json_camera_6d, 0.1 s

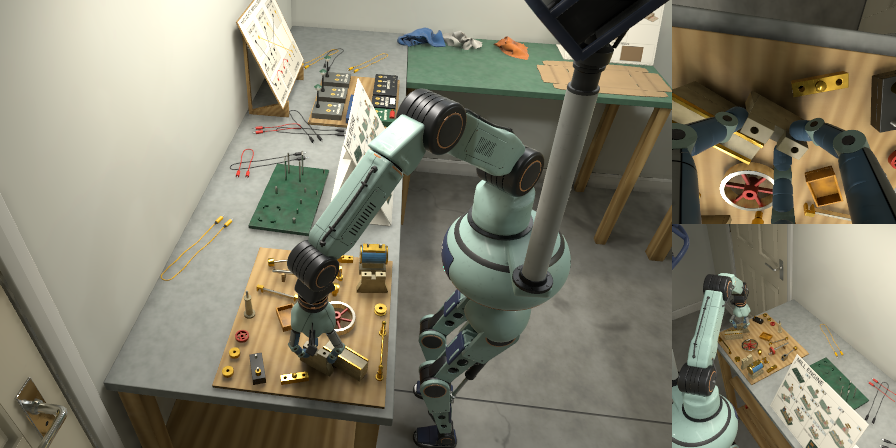R -49 269 1117, -3 77 64, -87 -34 37, 34, tips 0 -45 146, 14 7 146, -13 6 146. Base. Camera 1853, 3 -76 -65
{"arm": {"position": [-0.049, 0.269, 1.117], "rotation": [-0.500, 0.545, -0.673, -0.866, -0.340, 0.367], "gripper": 0.034, "thumb": [0.000, -0.045, 0.146], "index": [0.014, 0.007, 0.146], "middle": [-0.013, 0.006, 0.146]}, "base": [0.000, 0.000, 0.000]}

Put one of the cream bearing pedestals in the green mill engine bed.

{"arm": {"position": [-0.053, 0.256, 1.109], "rotation": [-0.489, 0.550, -0.678, -0.872, -0.333, 0.358], "gripper": 0.019, "thumb": [0.000, -0.037, 0.145], "index": [-0.001, 0.001, 0.139], "middle": [0.001, 0.002, 0.139]}, "base": [0.000, 0.000, 0.000]}
